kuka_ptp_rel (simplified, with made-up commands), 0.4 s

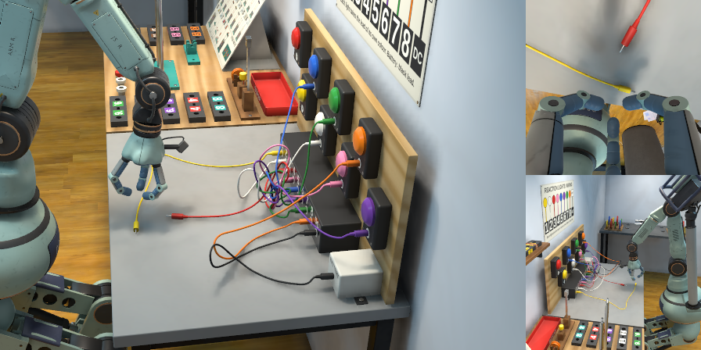R joints 8 -4 140 -6 41 101, 229 -58 72, -17 -8 -98, -23 -97 12, 29, tips 0 -23 133, 20 11 133, -20 11 132. Torso joints 105. Base. Camera 202 -1495 988, 18 84 -52, 98 -19 4

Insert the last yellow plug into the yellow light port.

PTP_REL {A1 1.14, A2 0.03, A3 1.01, A4 -0.07, A5 -1.15, A6 -1.00}
GRIP(29.5)
